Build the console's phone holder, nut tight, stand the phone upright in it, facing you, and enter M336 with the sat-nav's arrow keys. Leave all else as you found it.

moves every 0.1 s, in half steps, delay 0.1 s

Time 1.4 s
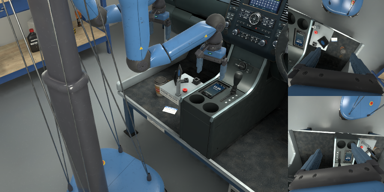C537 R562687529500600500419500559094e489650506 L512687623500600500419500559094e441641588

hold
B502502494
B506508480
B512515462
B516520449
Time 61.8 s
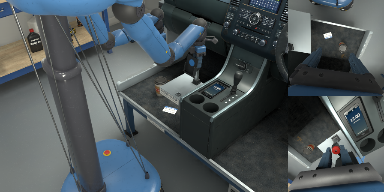C537 R562730616500600500535500406030e514675552 L510729653500600500436500577088e443684612

R500500500500464500500
hold
hold
hold
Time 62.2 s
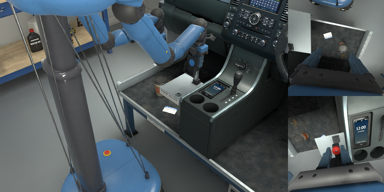C537 R562730616500600500562500421030e514675552 L510729653500600500436500577088e443684612

R500500500500516500470
R500500500500536500500
R500498500500566500500
R500498500500594500500
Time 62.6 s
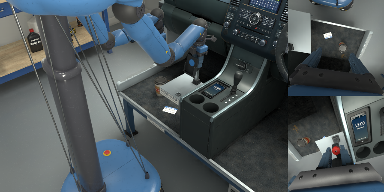C537 R562730616500600500545500411030e514675552 L510729653500600500436500577088e443684612

R500498500500606500500
R498500500500608500500
R498500500498610500500
R498500500498610500500
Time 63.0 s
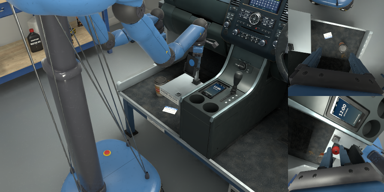C537 R562730616500600500457500410025e514675552 L510729653500600500436500577088e443684612

R498500500500608500500
R498500500500608500500
R498498500500608500500
R498498500500610500500
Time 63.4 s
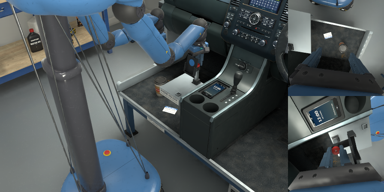C537 R562730616500600500404500470025e514675552 L510729653500600500436500577088e443684612

R498498500500610500500
R498498500500608500500
R498498500500608500500
R498498500500608500500
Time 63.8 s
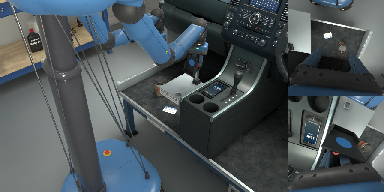C537 R562730616500600500409500541025e514675552 L510729653499600500436500577088e443684612

R498498500500608500500
R498498500500610500500
R498498500500610500500
R498498500500608500500
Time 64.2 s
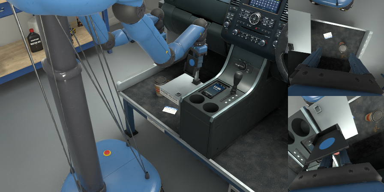C537 R562730616500600500469500595025e514675552 L510729653499600500436500577088e443684612

R498498500498608500500
R498498500498610500500
R498498500500610500500
R500498500500606500500
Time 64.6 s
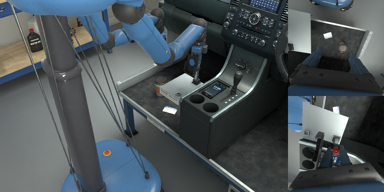C537 R562730616500600499558501582024e514675552 L510729653500600500436500577088e443684612

R500498500500580500500
R500500500500488500500
hold
hold
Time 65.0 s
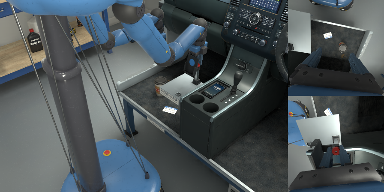C537 R562730616500600499569501572025e514675553 L510729653500600500436500577088e443684612

hold
hold
R500500500500510500500
R500500500500522500500
R500500498500530500500
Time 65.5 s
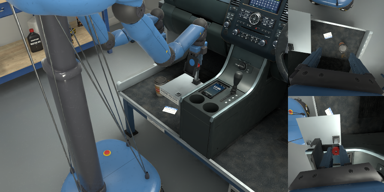C537 R562730616500600499573501568025e514675553 L510729653500600500436500577088e443684612

R500500500500494500500
hold
R500500500500492500500
hold
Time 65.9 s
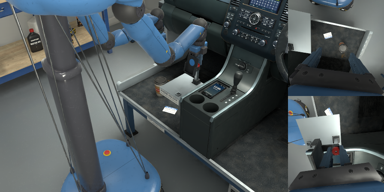C537 R562730616500600499571501570024e514675553 L510729653500600500436500577088e443684612

hold
R500500500500500500510
R500500500500500500507
hold
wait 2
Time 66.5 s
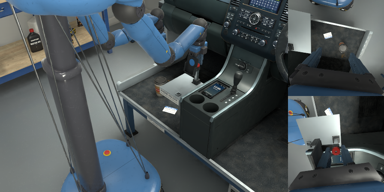C537 R562730616500600499571501570034e514675553 L510729653500600500436500577088e443684612

hold
R498496500
R498492500
R502486499500496500500
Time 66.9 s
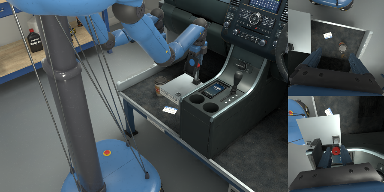C537 R562730616500600499571501570031e514675553 L510729653500600500436500577088e443684612

R509480496500484500500
R518476492500468500500
R528482486500442500500
R535490481500420500513
